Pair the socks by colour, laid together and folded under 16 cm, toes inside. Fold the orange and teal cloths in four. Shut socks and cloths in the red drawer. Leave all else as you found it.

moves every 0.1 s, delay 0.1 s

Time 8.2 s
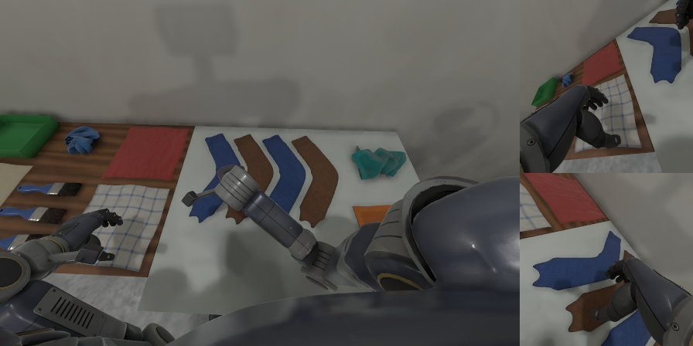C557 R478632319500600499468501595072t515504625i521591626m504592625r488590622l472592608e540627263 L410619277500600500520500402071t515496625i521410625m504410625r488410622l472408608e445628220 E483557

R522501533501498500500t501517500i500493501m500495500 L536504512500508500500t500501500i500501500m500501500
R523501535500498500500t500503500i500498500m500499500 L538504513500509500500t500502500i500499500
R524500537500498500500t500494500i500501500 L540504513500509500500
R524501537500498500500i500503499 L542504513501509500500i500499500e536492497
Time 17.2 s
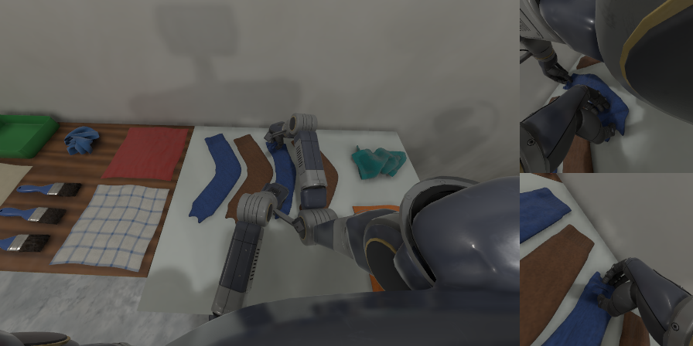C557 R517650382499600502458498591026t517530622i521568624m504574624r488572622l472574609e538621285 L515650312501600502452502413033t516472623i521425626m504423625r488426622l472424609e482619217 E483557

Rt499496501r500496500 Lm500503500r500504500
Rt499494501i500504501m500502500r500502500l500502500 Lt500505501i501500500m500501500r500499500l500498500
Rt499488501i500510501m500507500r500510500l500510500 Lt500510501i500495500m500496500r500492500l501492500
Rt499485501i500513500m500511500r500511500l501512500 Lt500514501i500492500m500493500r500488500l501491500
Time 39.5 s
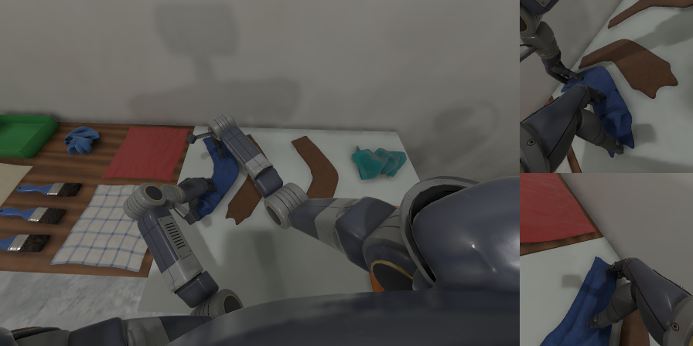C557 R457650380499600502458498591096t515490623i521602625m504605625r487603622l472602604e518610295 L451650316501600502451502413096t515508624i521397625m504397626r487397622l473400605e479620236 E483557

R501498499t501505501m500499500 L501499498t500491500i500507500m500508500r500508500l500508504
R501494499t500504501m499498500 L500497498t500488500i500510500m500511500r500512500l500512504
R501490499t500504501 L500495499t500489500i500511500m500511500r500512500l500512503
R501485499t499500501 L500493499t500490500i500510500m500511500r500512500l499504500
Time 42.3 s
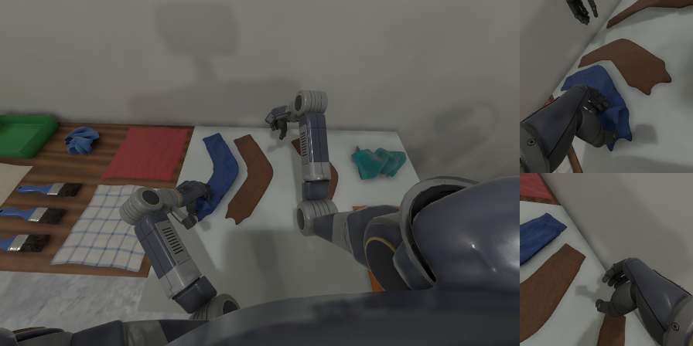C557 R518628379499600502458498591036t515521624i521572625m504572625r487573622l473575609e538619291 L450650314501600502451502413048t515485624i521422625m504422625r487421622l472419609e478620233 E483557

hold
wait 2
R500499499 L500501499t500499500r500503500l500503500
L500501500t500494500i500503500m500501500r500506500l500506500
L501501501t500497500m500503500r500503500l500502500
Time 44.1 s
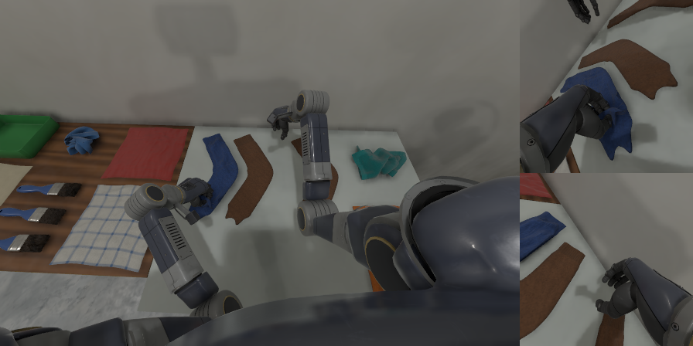C557 R519628378499600502458498591036t515521624i521572625m504572625r487573622l473575609e538619290 L452650316501600501452502413002t517454619i521439624m504437623r487436622l472434609e479620235 E483557

L501500501t502484493i499514496m500506499r500504500l500503500
L501500501t502483492i499515495m500506498r500503500l500503500
L501500501t502482492i499516495m501507498r500503500l500503500
L501500502t502481491i499516494m501507498
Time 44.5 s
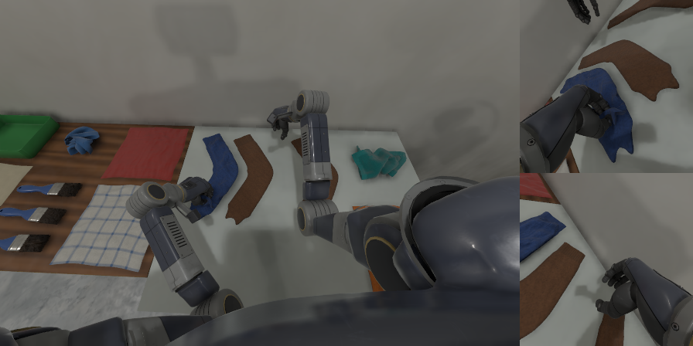C557 R519628378499600502458498591036t515521624i521572625m504572625r487573622l473575609e538619290 L452650317501600501451502413000t516454620i521439625m504439624r487440622l472438609e479620236 E483557

L501501502i500517494m501508498r500502500l500502500
L501501501t502480490m500508497r500502500l500502500
Li499518494m500508497r500502500
L501501500t502479489i498518493r500502500
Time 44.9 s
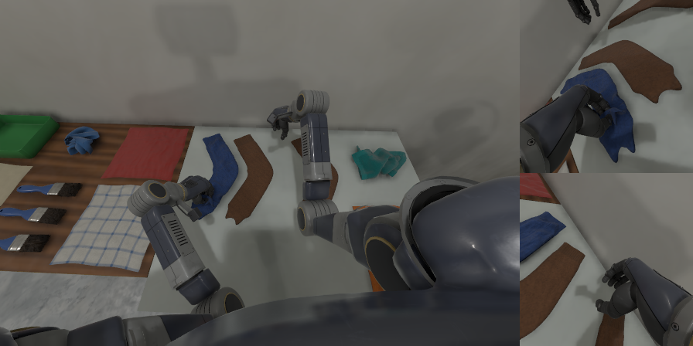C557 R518628378499600502458498591036t515521624i521572625m504572625r487573622l473575609e538619290 L453650318501600502452502413000t517454620i522439625m504440625r487443622l472441609e479619237 E483557

Lm500509497l500501500
L500501499i499519493
Lr500501500l500501500
Lt503478489
Li500519492m501509496r500501500l500501500
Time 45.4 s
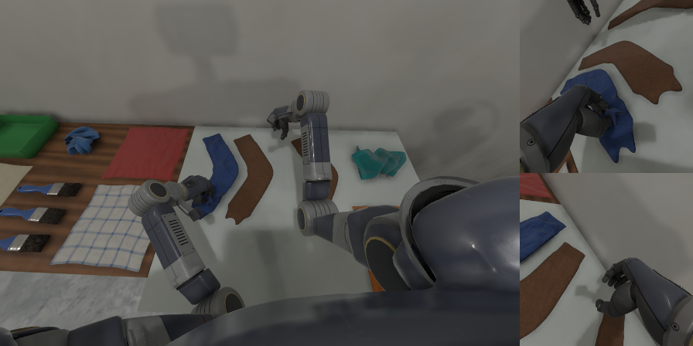C557 R518628379499600502458498591036t515521624i521572625m504572625r487573622l473575609e538619290 L453650319501600502451502413000t517455621i521439626m504441625r487445622l472443609e479619237 E483557

Lt503477488r500501500
Li499520492l500501500
Lr500501500
hold
L499499499
L499496499
L499494498
L500493497
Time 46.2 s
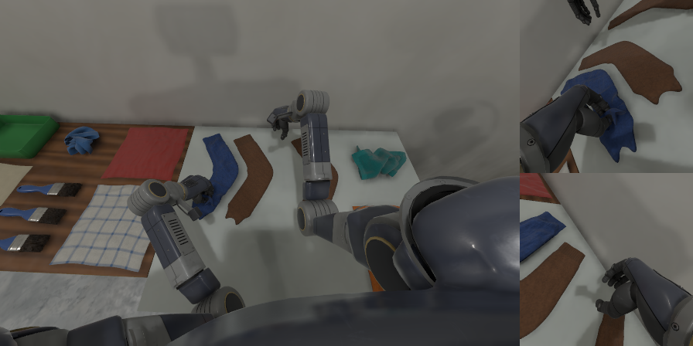C557 R518628378499600502458498591036t515521624i521572625m504572625r487573622l473575609e538619290 L453649318501600501451502413000t517455621i520439626m504442625r487447622l472444609e479619237 E483557

L499494496e503498502
L498497494e502499500
L496499491
L494499489
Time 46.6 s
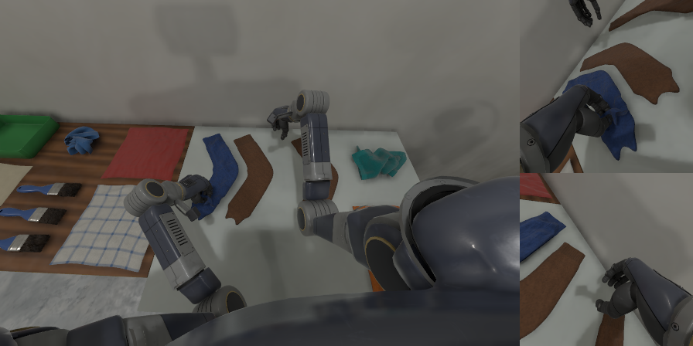C557 R519628378499600502458498591036t515521624i521572625m504572625r487573622l473575609e538619290 L453647317501600501452502413000t517455621i520439626m504442625r487447622l472444609e480619237 E483557

L494499488
L494499488
L494500489
L494500490
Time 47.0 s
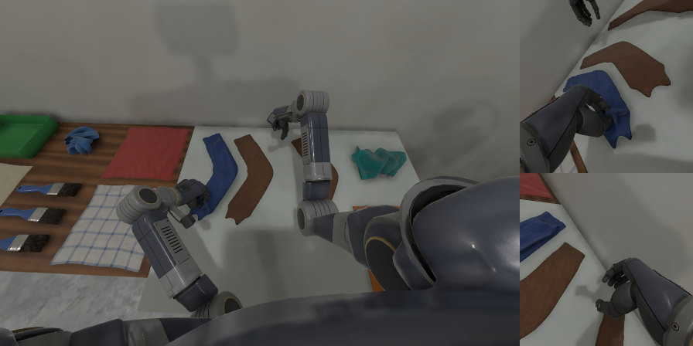C557 R519628378499600502458498591036t515521624i521572625m504572625r487573622l473575609e538619290 L450646313501600502452502413000t517455621i520439626m504442625r487447622l472444609e479620234 E483557

L495501491
L496503492
L497504494
L498503495
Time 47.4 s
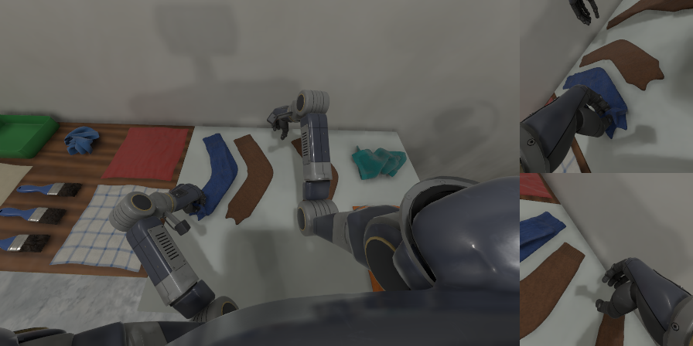C557 R519628378499600502458498591036t515521624i521572625m504572625r487573622l473575609e538619290 L448647309501600501451502413000t517455621i520439626m504442625r487447622l472444609e478621232 E483557

L499502497
hold
hold
hold
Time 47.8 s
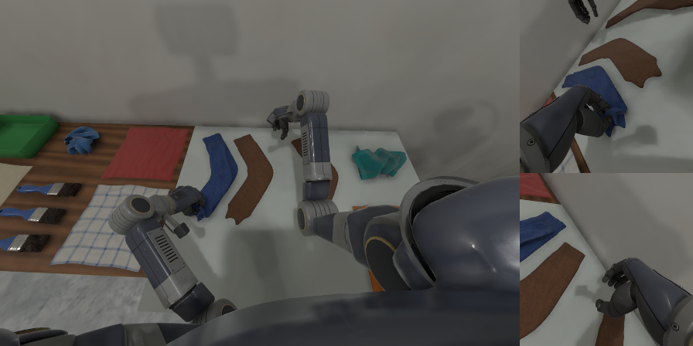C557 R519628378499600502458498591036t515521624i521572625m504572625r487573622l473575609e538619290 L448648308501600501451502413000t517455621i520439626m504442625r487447622l472444609e478621231 E483557

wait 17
R496500500t500494500i500506500m500506500r500505500l500506500 L499500498
R491500500t500490500i500510500m500510500r500510500l500510500 L499500497t501486494i500515495m500506498r500498500l500498500
R483500500 L499500497t499503501i500505498m500499499r500493500l500494500
R477500500 L499499497t498513503i500500499m500497500r500492500l499492500
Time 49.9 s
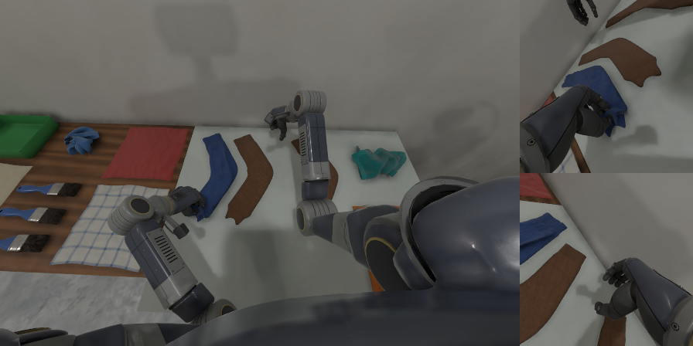C557 R516629379499600502458498591050t515514624i521579625m504580625r487580622l472583610e537619291 L447648308501600501452502413000t517455621i521439626m504441625r487445622l472443609e478621231 E483557

R471500501 L498499496t498518503i500494499m501492500r500490500l500491500
R465501501 L498500496t499514502i501495500m500496500r500496500l501496500
R461501502 L499500496t500510501i500492501m500493501r500493500l501493500
R459502502 L499499496t500504500i500497500m500497500r500496500l501495500
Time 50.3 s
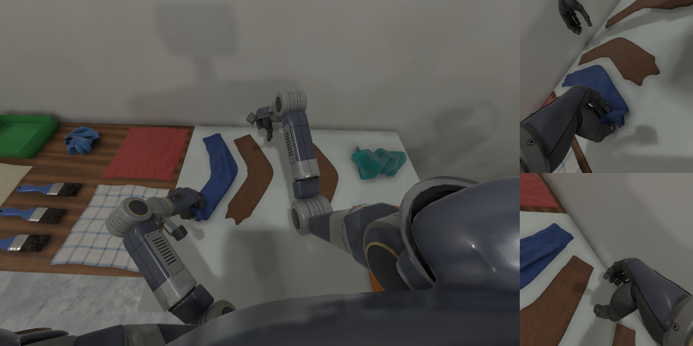C557 R502629380499600502458498591055t515512624i521582625m504582625r487583622l473585609e534617292 L447648307501600501452502413022t515472624i521435625m504435625r487436622l472434609e478621230 E483557

R457502502 L499499496t500505500i500494500m500494500r500493500l500493500
R459502502 L498500497
R475500501 Le490505494
R492500499 L500500498e480509488
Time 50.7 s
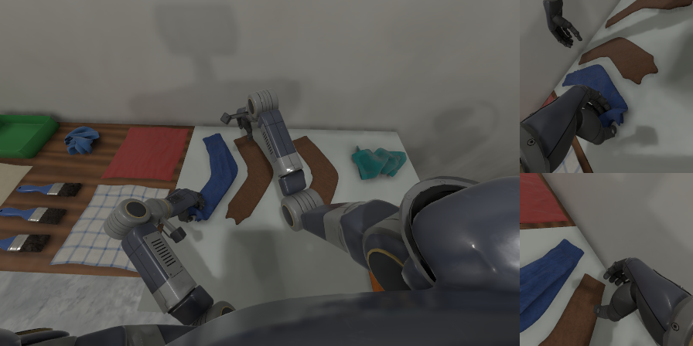C557 R485630381499600501458498591055t515512624i521582625m504582625r487583622l473585609e528614294 L446648306501600502452502413033t515477624i521429625m504429625r487429622l472427609e478621230 E483557

Le476510485
R501499499 Le475509486
R495500500 L500499499t500505500i500495500m500495500r500495500l500494500e476507488
R479501501 L500496499t500508500i500492500m500492500r500492500l500492500e480506492
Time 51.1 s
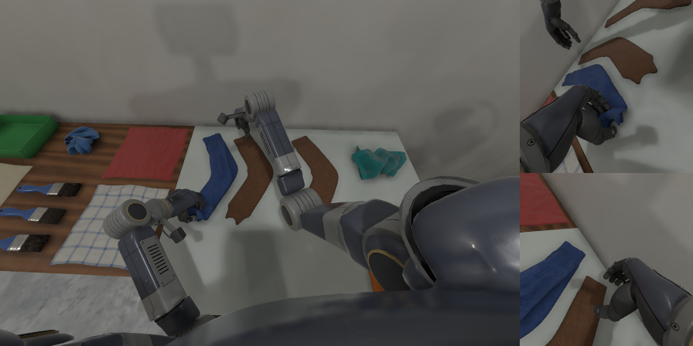C557 R484630381499600502458498591055t515512624i521582625m504582625r487583622l473585609e527614294 L446648305501600501451501413035t515478624i521428625m504428625r487428622l472426609e469625224 E483557

R465503502 L500492499e482505496
R462503503 L500487499e478505498
R466503503 L500484499e468505496
R471504502 L500484498e453504492
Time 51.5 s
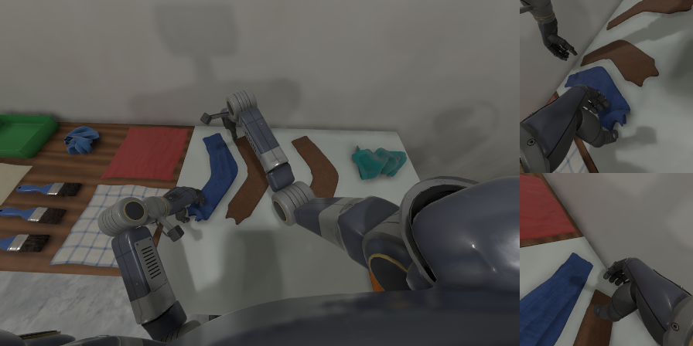C557 R470632382499600502458498591055t515512624i521582625m504582625r487583622l473585609e522610297 L446644306501600502452502413050t514485624i521421625m504421625r487420622l472419610e461627222 E483557

R476505501 L500485498e444502491
R481507502 L500486499e447498495
R484510502 L499486500e455496500
R486513502 L498487501e464494503
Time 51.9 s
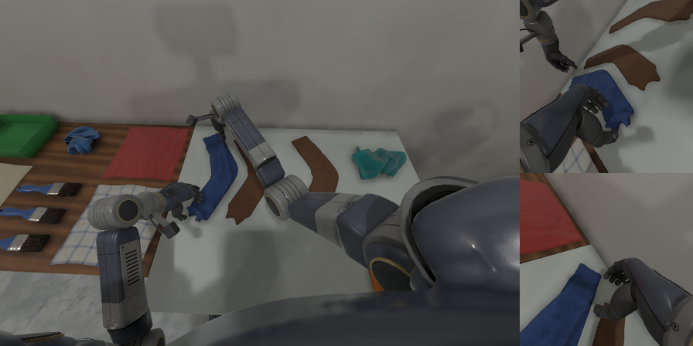C557 R460635384499600502458498591055t515512624i521582625m504582625r487583622l473585609e518606299 L446637305500600501451501413050t514485624i521421625m504421625r487420622l472419609e440627219 E483557

R487515502 L497487501e471494506
R488515502 L496488501e476495507
R490515501 L496489501e481495506
R493511500 L497492501e487496505
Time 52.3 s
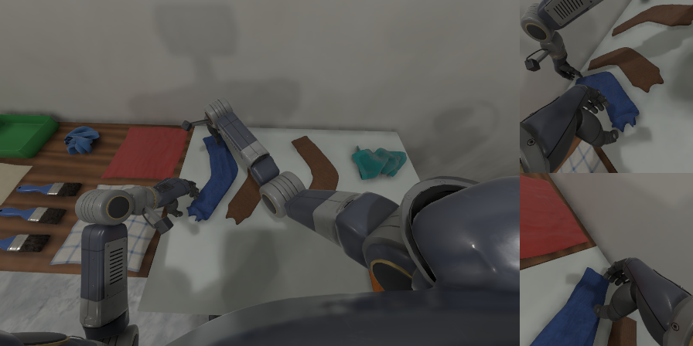C557 R454642385500600502458498591055t515512624i521582625m504582625r487583622l473585609e515604300 L444632306501600501452502413050t514485624i521421625m504421625r487420622l472419609e426625221 E483557

R496506500 L499495500e492497503
hold
R501500499
hold
hold
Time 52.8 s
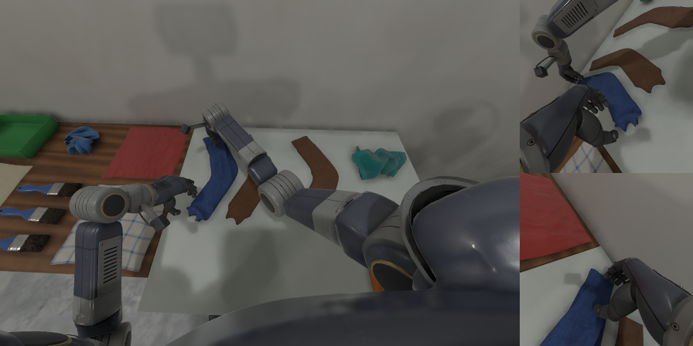C557 R452645385499600502458498591055t515512624i521582625m504582625r487583622l473585609e514603300 L444631307501600501452502413050t514485624i521421625m504421625r487420622l472419609e423624222 E483557

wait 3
R502499500
hold
hold
R501500499 L502501501501500500500
R500501499 L503504502501500499500
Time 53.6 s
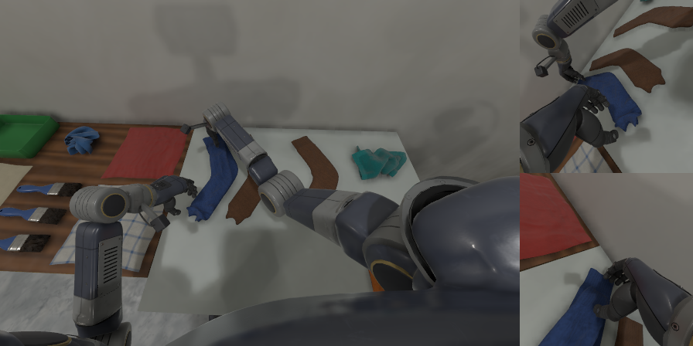C557 R453645385499600502458498591055t515512624i521582625m504582625r487583622l473585609e514603300 L444631307501600501452502413050t514485624i521421625m504421625r487420622l472419609e423624222 E483557

R500503499499500500500 L505509504502500499500
R500503499 L507512506503500499500
R501503499499500499500 L509514507503500498500
R501503499 L510515508503500498500
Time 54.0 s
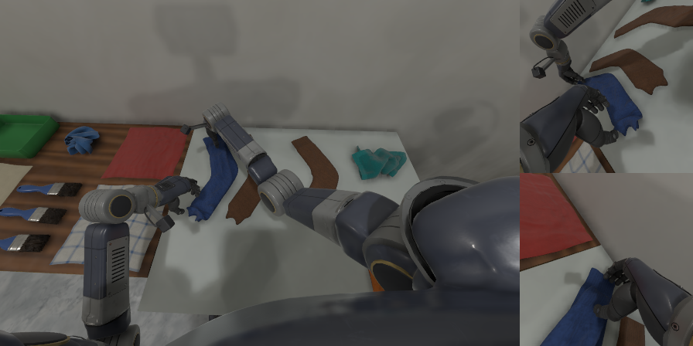C557 R452646385499600501458499591055t515512624i521582625m504582625r487583622l473585609e514603301 L445634309502600504452505413050t514485624i521421625m504421625r487420622l472419609e428625220 E483557

R501502500 L509517507504500498500
L507516506
R501500499 L506513505502500499500
L505511503502500500500
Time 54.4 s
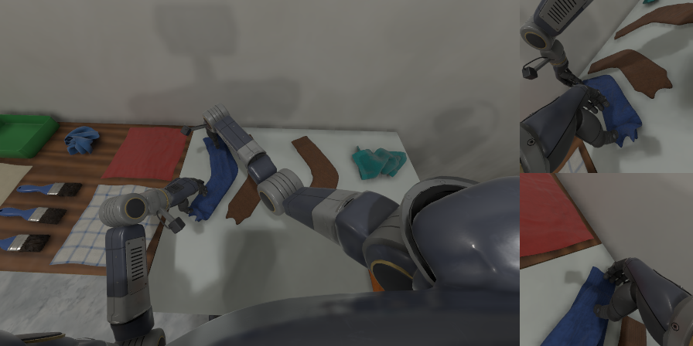C557 R452647385500600500458500591055t515512624i521582625m504582625r487583622l473585609e513602301 L449641313505599509452510413050t514485624i521421625m504421625r487420622l472419609e440627219 E483557

R500501499 L502509501e531501503
L502507499e519500502
L501505498500500500500e510500500
L501504498e506499500
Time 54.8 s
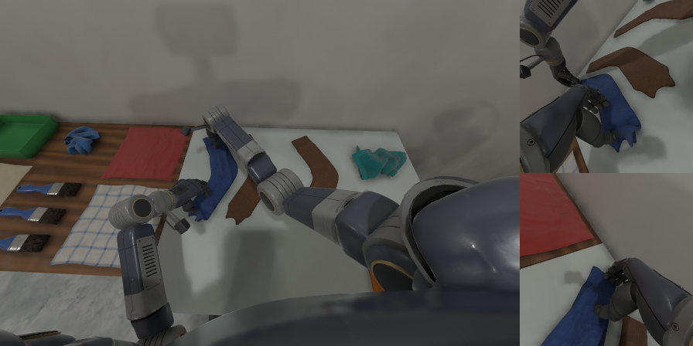C557 R452648385500600500458500591055t515512624i521582625m504582625r487583622l473585609e513602301 L450645314506599510452512413050t514485624i521421625m504421625r487420622l472419609e452628220 E483557

R501499499
hold
hold
hold
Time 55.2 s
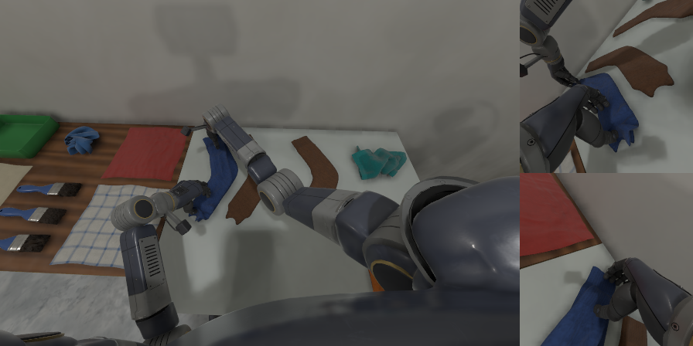C557 R452648385500600500458500591055t515512624i521582625m504582625r487583622l473585609e513602301 L450647314506599510452512413050t514485624i521421625m504421625r487420622l472419609e454627220 E483557

R501501499 L500501498
R500502499 L500502498
R501504499 L501503499
R501504499 L501504499
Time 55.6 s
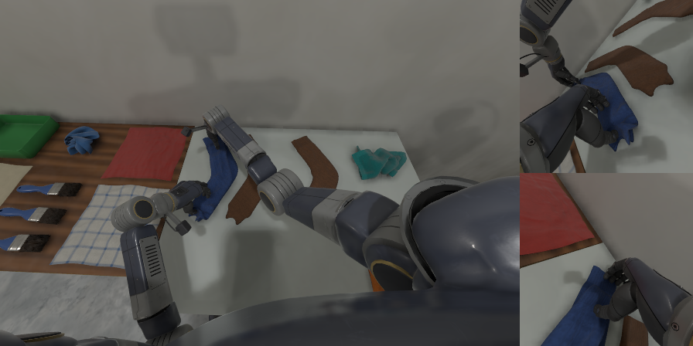C557 R452649385500600500458500591055t515512624i521582625m504582625r487583622l473585609e513602301 L450647314506599510452512413050t514485624i521421625m504421625r487420622l472419609e456627220 E483557

R501504499 L501504499
R500503499 L501503499
R501503498 Lt501500500
R501503498 L500501499t501501500
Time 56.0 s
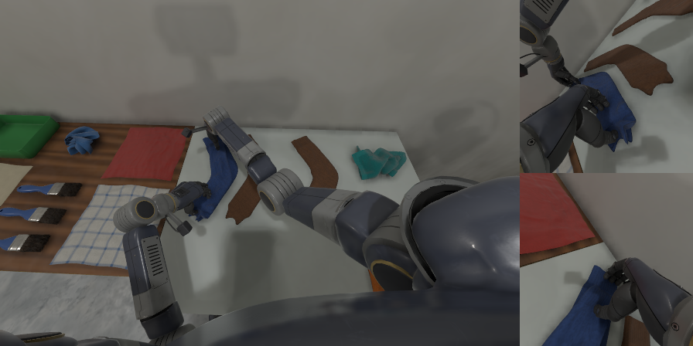C557 R452650386500600500458500591056t514511624i521582625m504582625r487583622l473585609e513602301 L450649314506599510452512413050t514485624i521421625m504421625r487420622l472419609e457627220 E483557

Rt501500500
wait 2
R501503499t501503500i500497500m500497500r500497500l500497500 Lt501502500
R500503500t501507500m500499500r500494500l500494500
Rt501504500i500497500m500497500r500497500l500498500 Lt502502500
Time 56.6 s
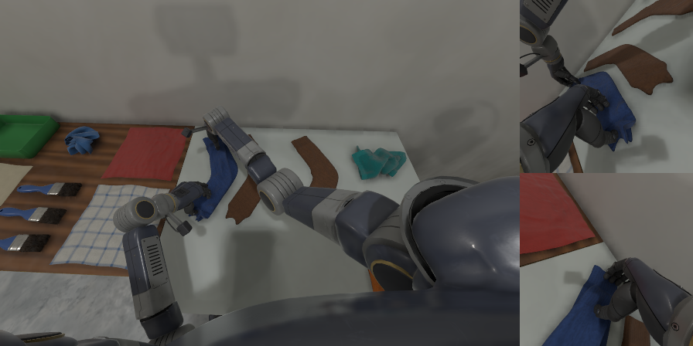C557 R452650386500600500458500591054t514511624i521580625m504581625r487582622l473582609e513602301 L450649314505599510452512413050t515485624i521421625m504421625r487420622l472419609e457627220 E483557

R500503501t501507500i500497500m500499500r500495500l500496500
R500503501t501517498i499492500m500495500r500496500l500496500
R500503501t500505500i500496500r500495500
R500503501t500503500i500497500m500496500l500498500
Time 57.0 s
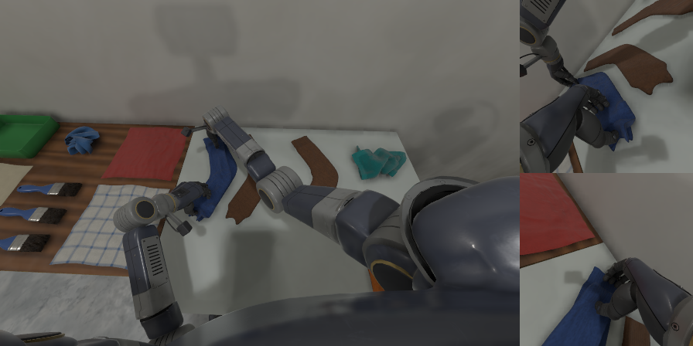C557 R452650386500600500458500591040t515521624i521574625m504577625r487576622l472577609e513601302 L450649314506599510452512413050t515486624i521421625m504421625r487420622l472419609e457627221 E483557

R500502502t500501501i500497501m500496501r500496500l500497500
Rm500496501
R500503501t500505500i500498500m500499500r500496500l500495500 Lt500501501
R500503502t501517497i500492498m500495499r500495500l500494500
